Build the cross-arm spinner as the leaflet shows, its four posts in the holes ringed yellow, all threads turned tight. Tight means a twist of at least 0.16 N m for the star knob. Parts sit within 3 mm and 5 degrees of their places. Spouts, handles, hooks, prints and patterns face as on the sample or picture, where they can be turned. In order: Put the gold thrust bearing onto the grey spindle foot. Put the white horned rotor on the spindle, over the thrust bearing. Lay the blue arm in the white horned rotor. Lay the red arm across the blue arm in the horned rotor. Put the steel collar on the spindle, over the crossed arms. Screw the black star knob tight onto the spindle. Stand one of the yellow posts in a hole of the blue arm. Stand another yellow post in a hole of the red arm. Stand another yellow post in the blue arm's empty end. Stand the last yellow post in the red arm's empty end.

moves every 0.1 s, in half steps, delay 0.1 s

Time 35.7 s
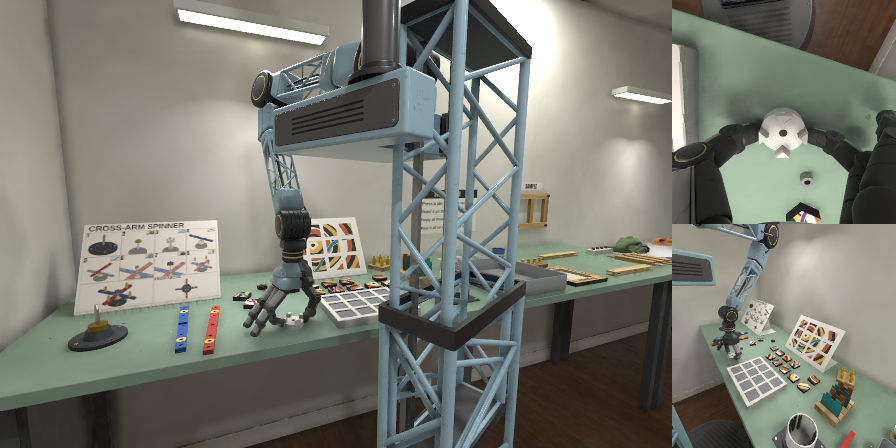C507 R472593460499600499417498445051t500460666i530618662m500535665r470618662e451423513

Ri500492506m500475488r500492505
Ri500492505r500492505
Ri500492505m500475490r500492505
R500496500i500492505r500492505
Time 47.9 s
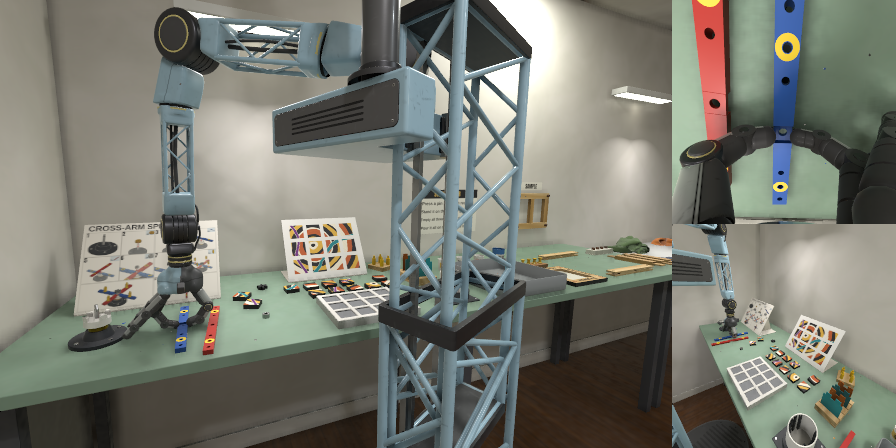C507 R394595456498600499409498459016t500478658i530622659m500517660r470622659e414412448

Rt500505498i500494504r500494504
R500496500i500494505m500491496r500493505
Rt500506497i500493505m500490495r500493505
R500496500t500507497i500494504m500489495r500494504
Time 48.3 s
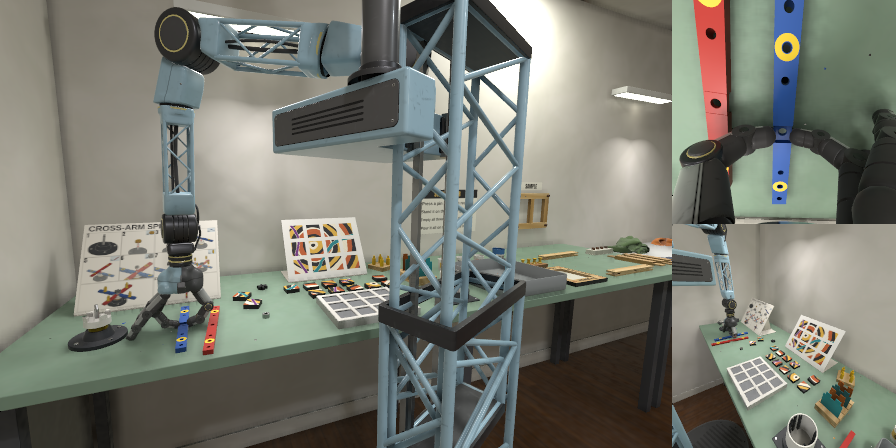C507 R395595456498600499409498459016t500477658i530615665m500517660r470615665e414412448

Rt500508496i500497502m500488494r500495503
R500496500i500496502r500496503
Rt500509495i500496503m500487493r500496503
Ri500495503m500486492r500496503
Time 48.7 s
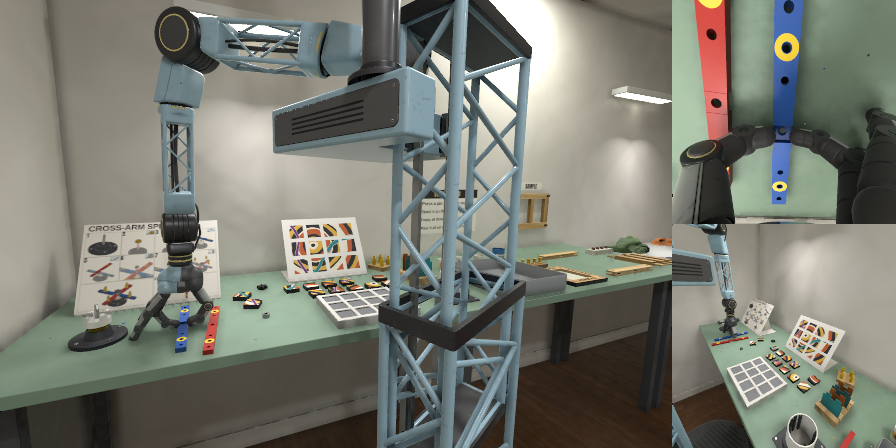C507 R395595456498600499409497459016t500477659i530610668m500517661r470609669e414411448

Rt500510495i500495503m500485492r500496502
R502498501
Rt500511494i500496502m500484491r500496502
Ri500495503m500483491r500495503
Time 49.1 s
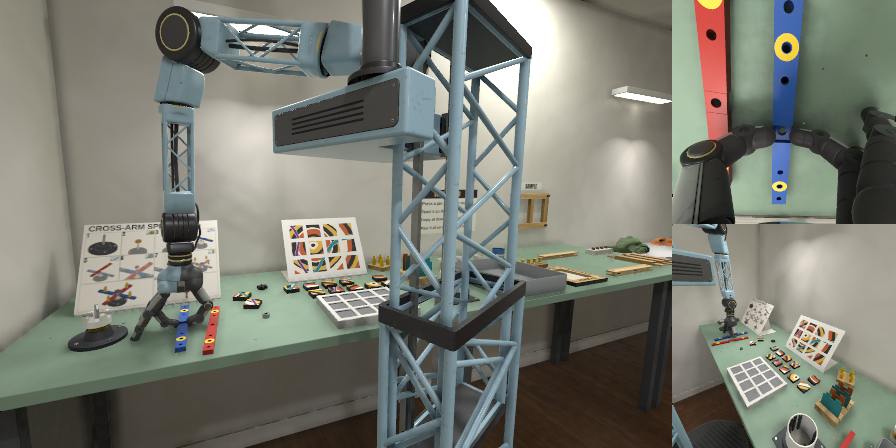C507 R394594456497600499409497459016t500478659i530606671m500517661r470606671e414411449

R500500500501498498500i500494503m500482490r500494503
R501488498
R503470500t500513493i500494503m500481489r500493503
R497452500501508498500i500494503r500494503
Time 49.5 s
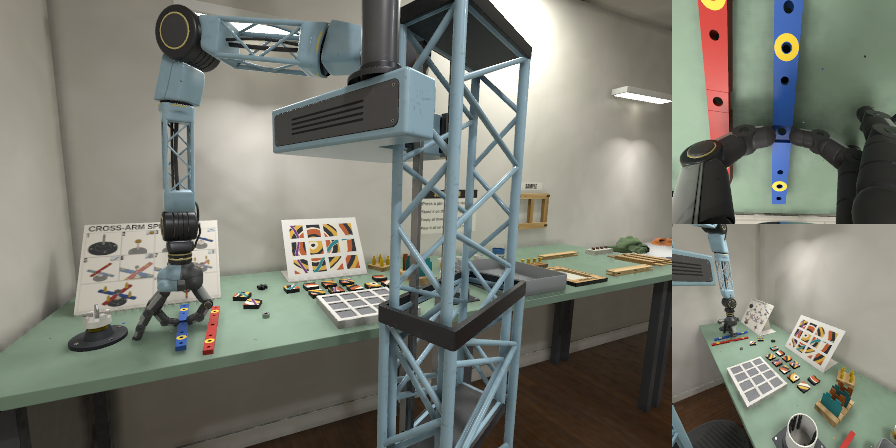C507 R394593456497600499409497458016t500477659i530601673m500517661r470601673e414410449

R491442498500522500500
R479438494500536500500e502450438
R472442494500548497500
R461448488500558497500
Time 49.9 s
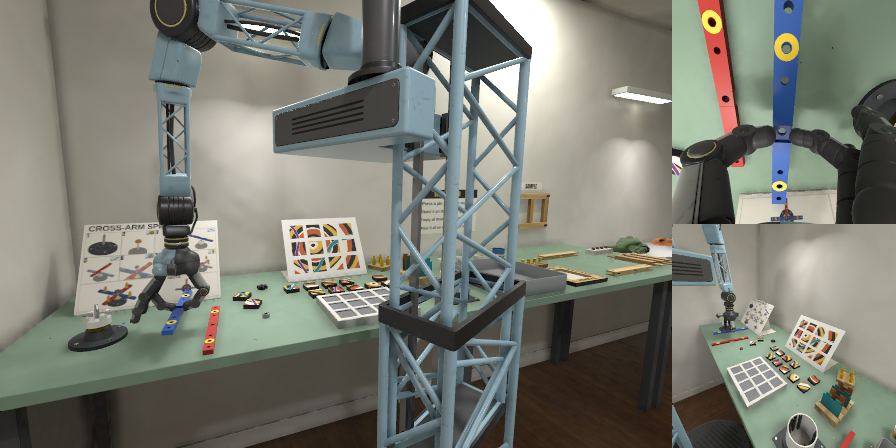C507 R392581456497600499403497476016t500478659i530596676m500517661r470596676e416401442

R447452484501566498500i500498501r500499501
R438458482500570500500
R430464476500570500500
R428474475498568499500
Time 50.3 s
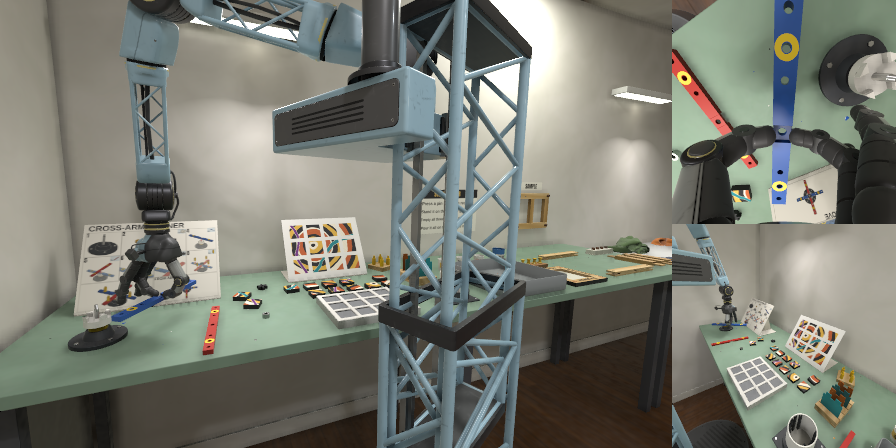C507 R381572452498600500403498523016t500478659i530595676m500517661r470595676e415397419

R425480473498564499500e498544398
R426484475500564500500e500552402
R424486471500564500500e502554416
R424484471500566500500
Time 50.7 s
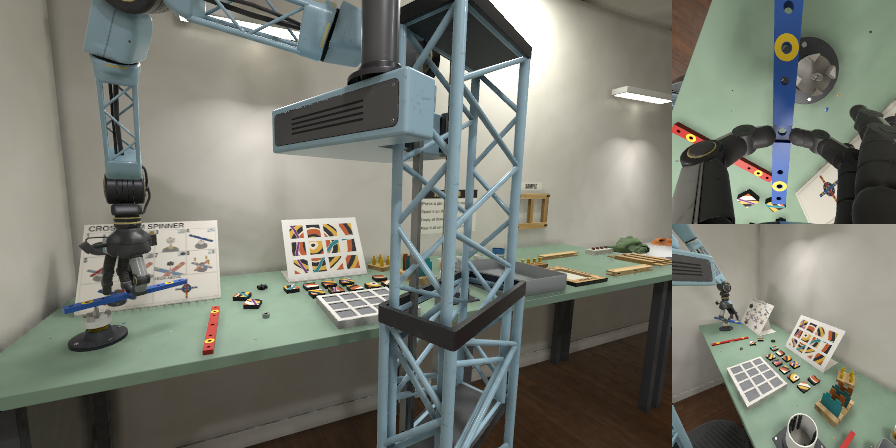C507 R365568447499600500424499565016t500478659i530595676m500517661r470595677e414405398

R428486475500562500500
R437490480502552501500
R455500486500538503500
R472510491500524503500
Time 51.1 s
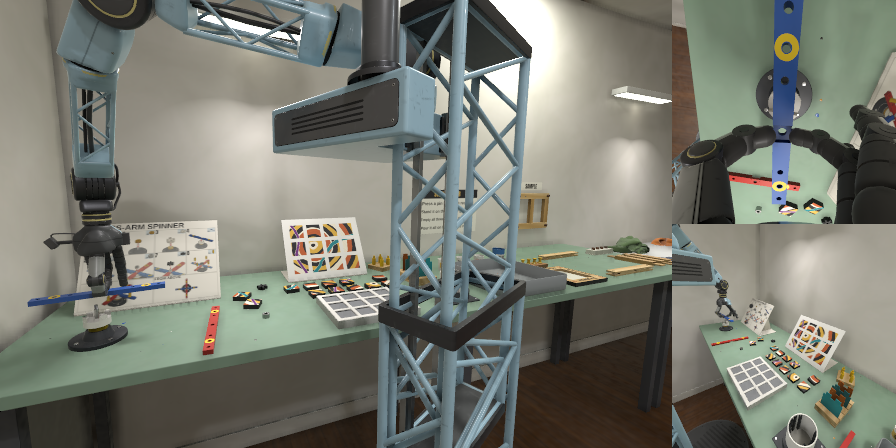C507 R351566442500600500456499590016t500478659i530595676m500517661r470595677e415415388

R488512496499512502500
hold
R502500501
hold
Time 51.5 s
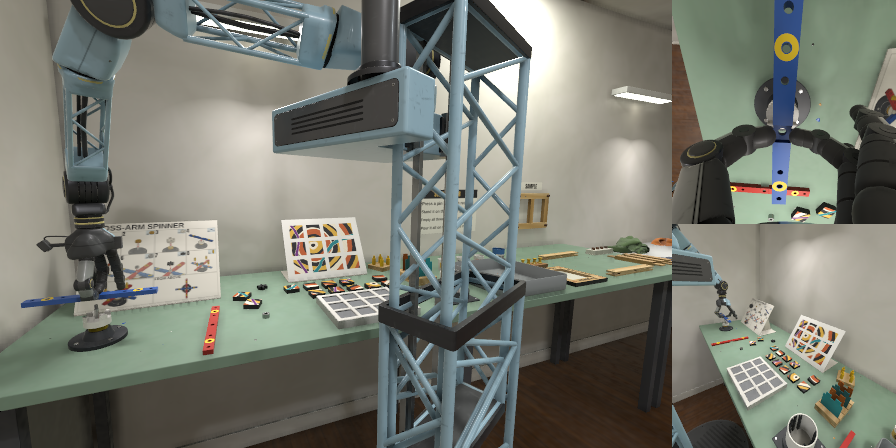C507 R348568441499600500463500593016t500478659i530595676m500517661r470595677e414419388

hold
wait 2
R501502498
R501508498498500499500
R500510500
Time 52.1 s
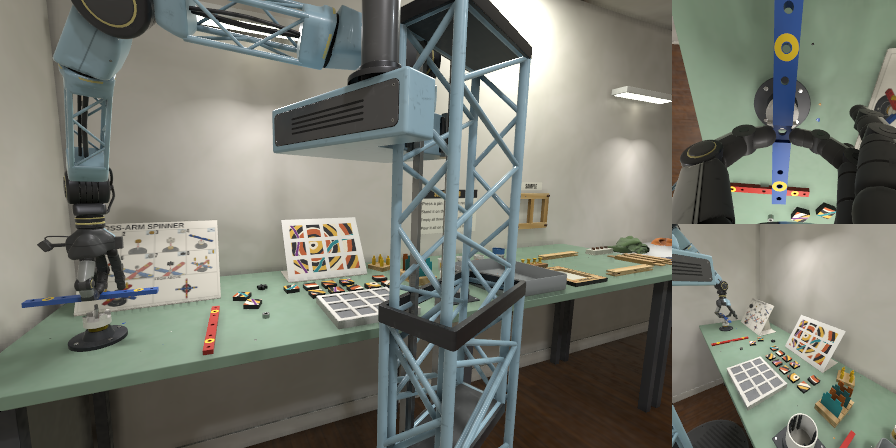C507 R348568441499600500463500593016t500478659i530595676m500517661r470595677e414419388

R499510502
R500508500
R500508500e500510497
R500508500e500510497
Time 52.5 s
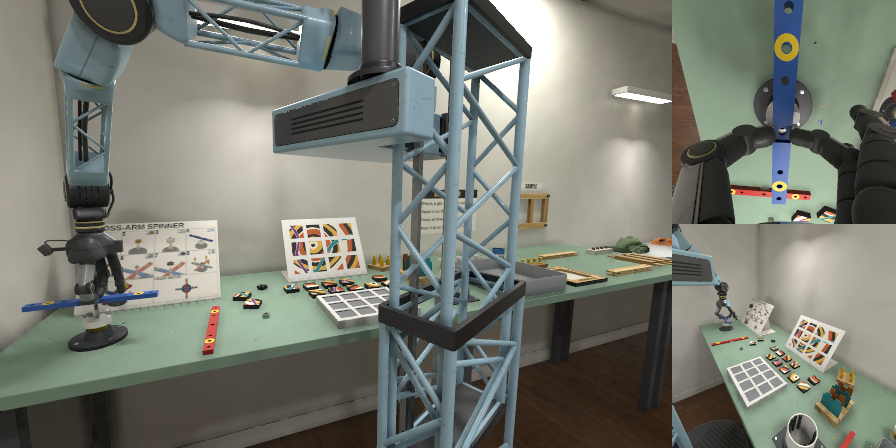C507 R348570441500600499463501593016t500478659i530595676m500517661r470595677e414421389

R500510500e501510496
R500510500
R502510501
R502510501
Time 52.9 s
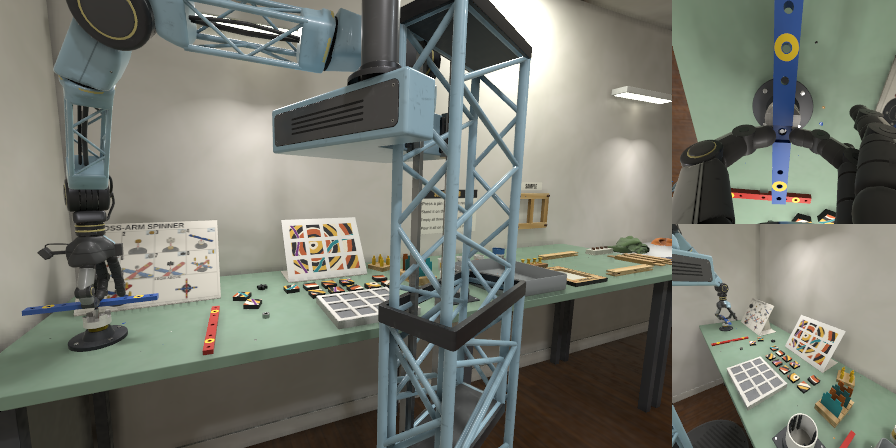C507 R348573441499600499463500593016t500478659i530595676m500517661r470595677e413423388

R502510501
R500508500
R500508500
R500508500
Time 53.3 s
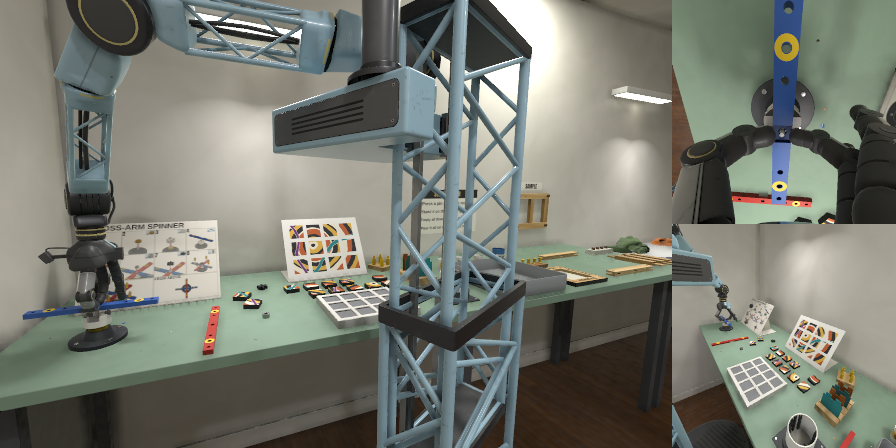C507 R348575441499600499463500593016t500478659i530595676m500517661r470595677e413425389

R502510501
R502510501
R502510501
R500508500
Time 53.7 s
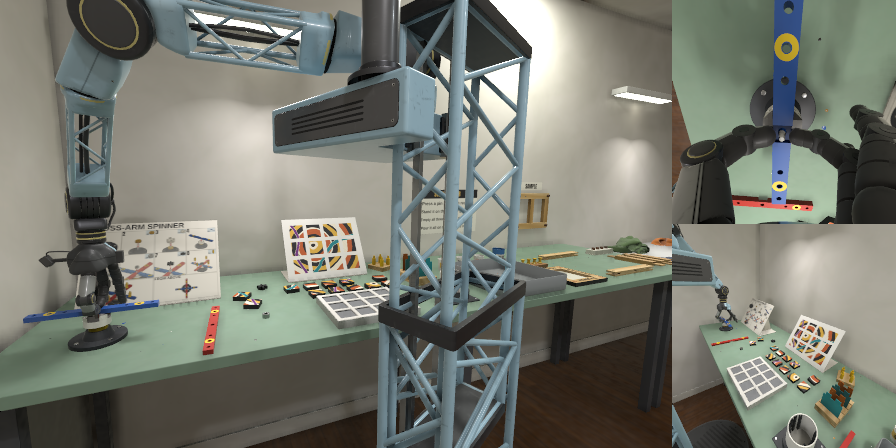C507 R348577441499600499463500593016t500478659i530595676m500517661r470595677e413427389

R500508500
R500508500
R502508501
R502504501
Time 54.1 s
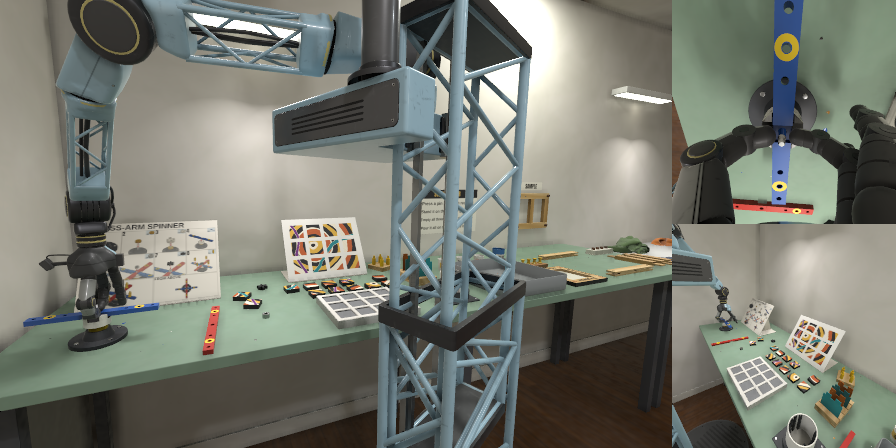C507 R348579441499600499463500593016t500478659i530595676m500517661r470595677e413428390

hold
R500498500
hold
R500500500t500509495m500486492
R500498500t500503499m500496498
Rt500499500m500501500
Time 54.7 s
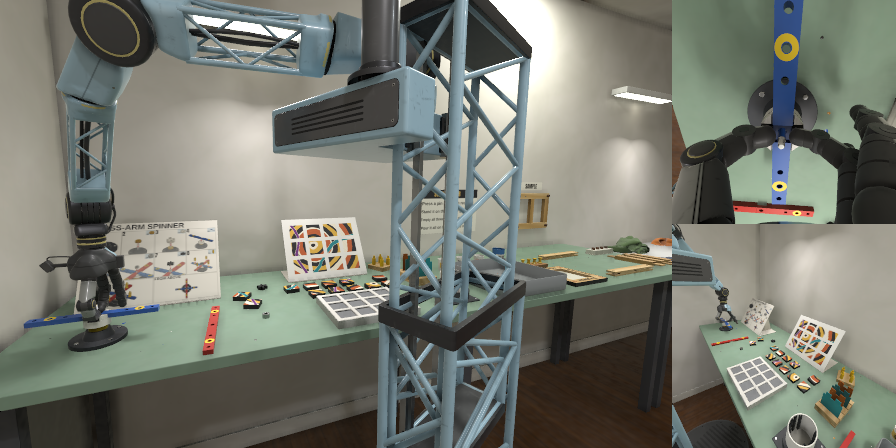C507 R348580441499600499463500593016t500478659i530595676m500517661r470595677e412429390

hold
Rt500498500m500502500
R503498500t500498500i500507497m500504500r500507497
Rt500495499i500517491m500506499r500517491
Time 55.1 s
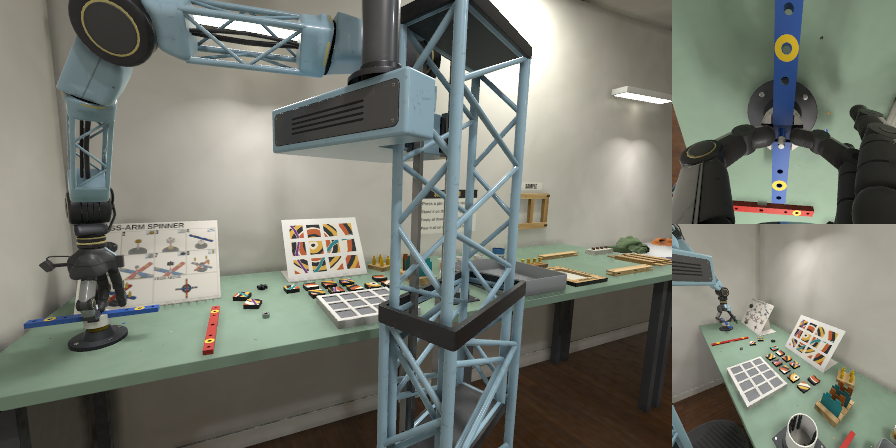C507 R348580441499600499463500593017t500477659i530595676m500517661r470595677e412429390

Rt500493499i500520488m500509499r500517490
Rt500495499i500520486r500514491
Ri500513490r500510492
Ri500510492r500510492
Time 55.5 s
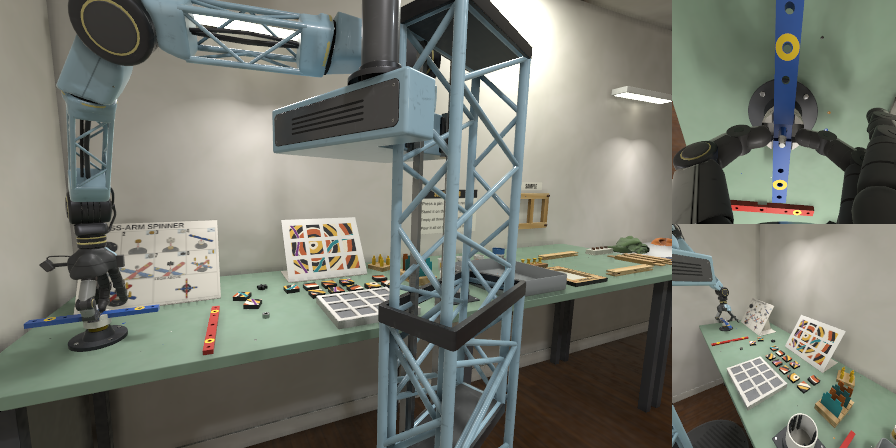C507 R348580441499600499463500593031t500471658i530614665m500525660r470612667e412428390

R500494500r500509493
R500476500r500507494
R505460504500504500500
R524458511500516500500i500501499e508460486
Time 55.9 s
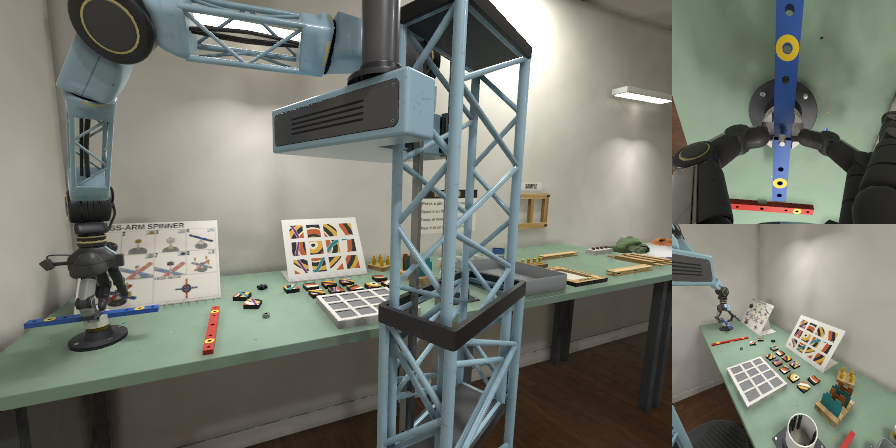C507 R348578441499600499463500593034t500470658i530624658m500527660r470623658e413427390

R549470518500534500500r500503497e509464482
R580488524500556500500r500504496
R605500528501572498500
R626510527501582498500e507470491
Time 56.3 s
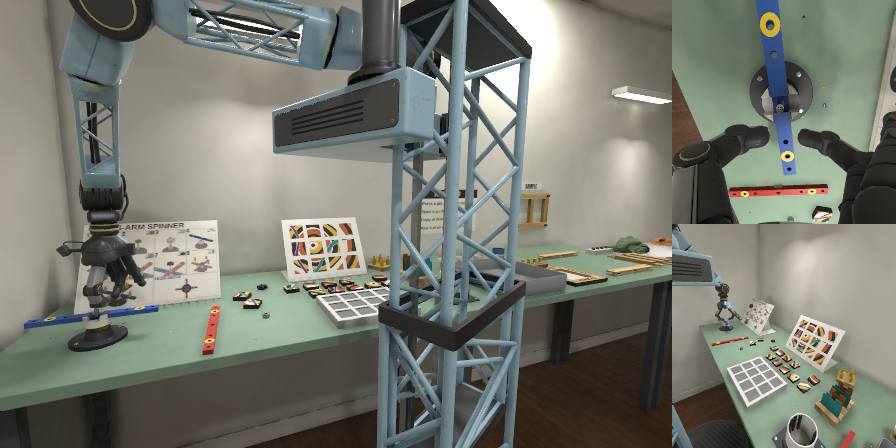C507 R357572444498600500486500599034t500470658i530624657m500527660r470622660e414419387

R631514523501588498500e507474491
R634524523501590498500r500503497e503486500
R633530524501590498500e498496509
R630534527500590497500r500504496e493504522
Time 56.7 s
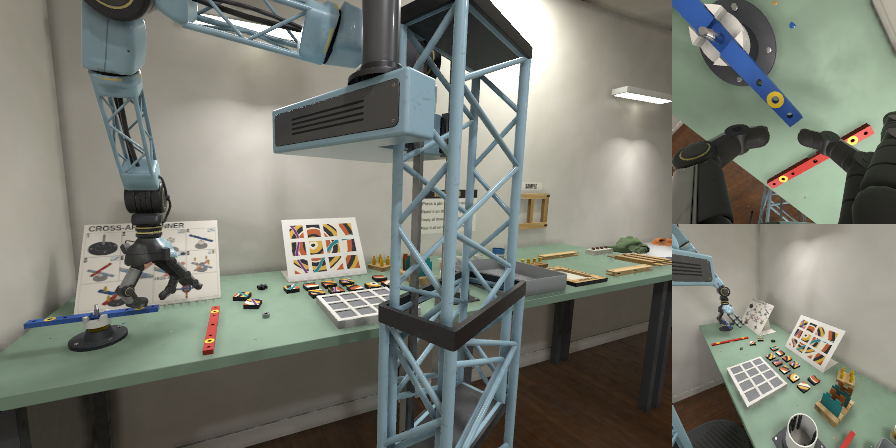C507 R384575449499600501546500589034t500470658i530624657m500527660r470622660e415413387

R624534525500586497500e490510533
R608532523500574497500r500503497e489514534
R588530517500560497500
R554530512500536497500
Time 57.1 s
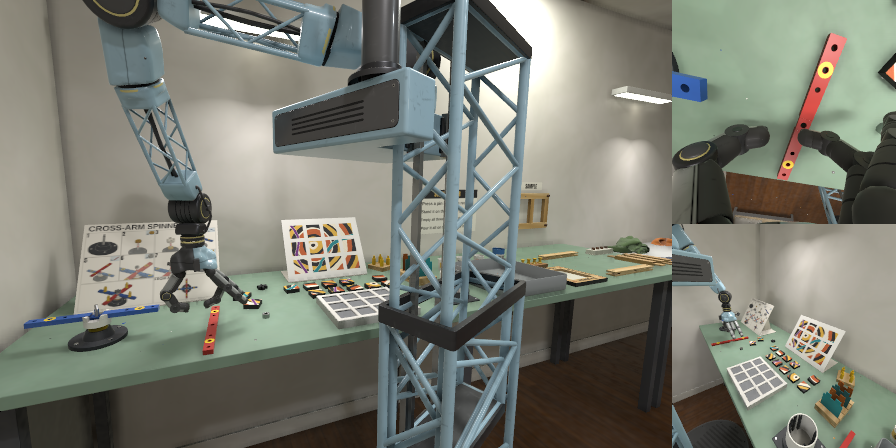C507 R409582454500600501589499546034t500470658i530624657m500527660r470621660e414414393

R526528505501516498500
R509518502501504498500r500503497
hold
hold
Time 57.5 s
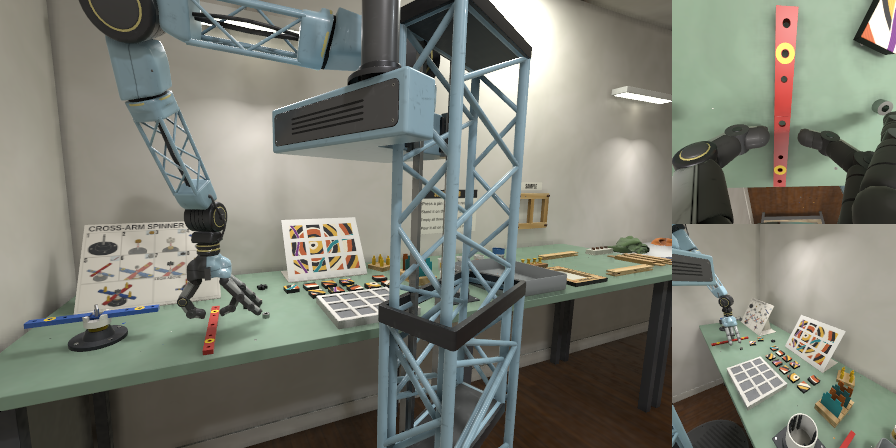C507 R417587455501600501595498530034t500470658i530624657m500527660r470620661e412418396

R497502500r500503497
R497516498
R498530496498500499500r500503497e496528502
R500530497r500507494e496530502
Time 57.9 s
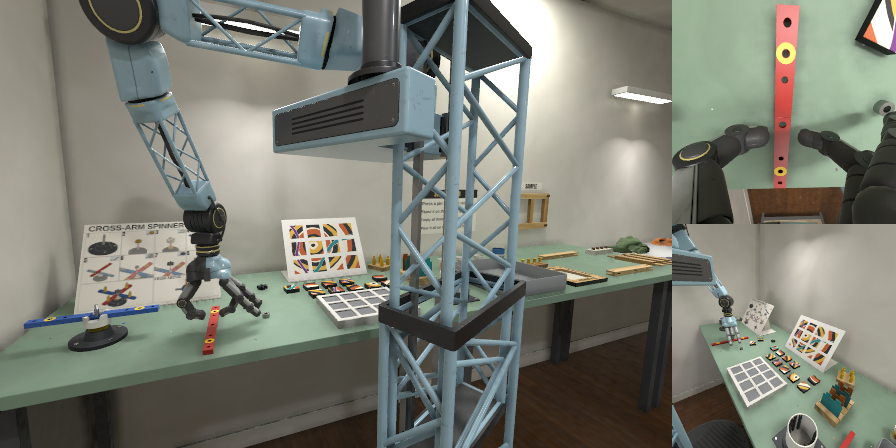C507 R416588455502600501595498530034t500470658i530624657m500527660r470618663e412419396

R500522500
hold
Rr500503497
hold
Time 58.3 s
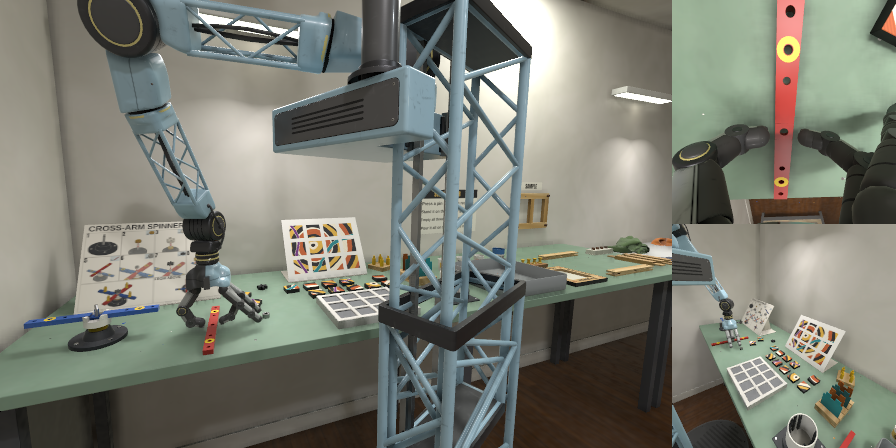C507 R416593455502600500595498530034t500470658i530624657m500527660r470624658e411424397

hold
R501502498t500504500m500497500
Rt500505500m500495500
Rt500505500
